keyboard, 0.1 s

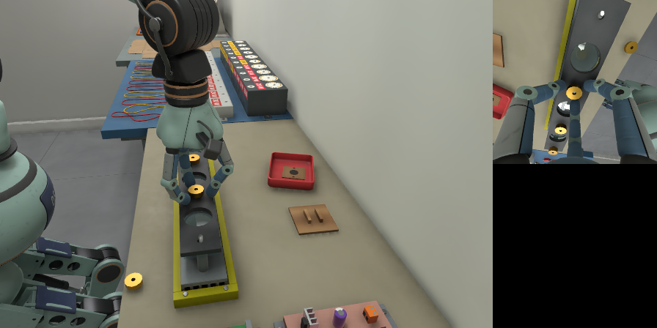R -79 313 434, 0 100 0, -100 0 5, 33, tips 0 -25 147, 21 12 147, -22 13 146. Base. Camera 414, 1 52 85, 100 -1 0

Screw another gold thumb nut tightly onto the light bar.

> q13
